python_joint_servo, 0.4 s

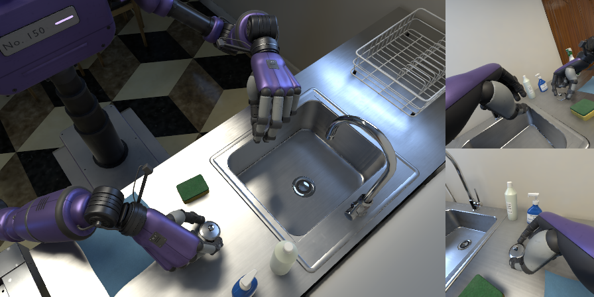R joints 64 14 -51 85 43 -64 64, 924 73 196, -1 59 -81, 100 2 0, 38, tips 26 38 218, 26 124 219, 11 79 109, -18 75 98, -39 73 89. L joints 35 40 -2 115 64 -63 9, 825 360 357, 42 -46 -78, -78 26 -57, 21, tips 26 -58 218, 42 -106 220, 11 -106 219, -17 -71 115, -37 -69 104. Torso joints 399. Camera 1231 -73 1232, -42 30 -85, 62 79 -3
right.servo_j([1.114, 0.250, -0.887, 1.479, 0.751, -1.123, 1.112])
right.gripper.move(0.038)
right.move_thumb(0.026, 0.038, 0.218)
right.move_index(0.026, 0.124, 0.219)
right.move_middle(0.011, 0.079, 0.109)
right.move_ring(-0.018, 0.075, 0.098)
right.move_little(-0.039, 0.073, 0.089)
left.servo_j([0.609, 0.700, -0.030, 2.014, 1.119, -1.094, 0.161])
left.gripper.move(0.021)
left.move_thumb(0.026, -0.058, 0.218)
left.move_index(0.042, -0.106, 0.220)
left.move_middle(0.011, -0.106, 0.219)
left.move_ring(-0.017, -0.071, 0.115)
left.move_little(-0.037, -0.069, 0.104)
torso.move(0.399)

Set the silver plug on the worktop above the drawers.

right.servo_j([1.114, 0.250, -0.888, 1.480, 0.749, -1.123, 1.113])
right.gripper.move(0.023)
right.move_thumb(0.026, 0.041, 0.218)
right.move_index(0.026, 0.121, 0.219)
right.move_ring(-0.018, 0.076, 0.097)
right.move_little(-0.037, 0.072, 0.089)
left.gripper.move(0.042)
left.move_thumb(0.026, -0.045, 0.218)
left.move_index(0.042, -0.119, 0.220)
left.move_middle(0.011, -0.120, 0.219)
